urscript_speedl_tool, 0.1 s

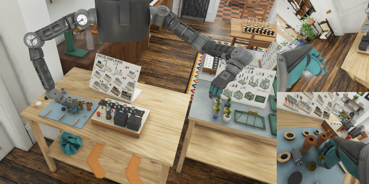R -443 1092 1087, -1 100 0, 99 1 17, 19, tips 15 29 124, 24 63 126, 6 64 125, -10 40 61. L 387 647 774, -5 100 -3, 77 5 64, 4, tips 15 -33 124, 16 -61 125, 7 -43 74, -10 -40 66. Base. Camera 1936, 2 63 77, 100 -3 0

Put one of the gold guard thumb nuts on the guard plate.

speedl(in_tool([0.000, 0.000, 0.000, 0.00, 0.00, 0.00]), a=5) # right
rq_move(244) # right
set_thumb([0.000, 0.000, 0.000]) # right
set_index([0.000, 0.000, 0.000]) # right
set_middle([0.000, 0.000, 0.000]) # right
set_ring([0.000, 0.000, 0.000]) # right
speedl(in_tool([0.000, 0.000, 0.000, 0.00, 0.00, 0.00]), a=5) # left
rq_move(242) # left
set_thumb([0.000, 0.000, 0.000]) # left
set_index([0.000, 0.000, 0.000]) # left
set_middle([0.000, 0.000, 0.000]) # left
set_ring([0.000, 0.000, 0.000]) # left
set_base([0.000, 0.000, 0.00])
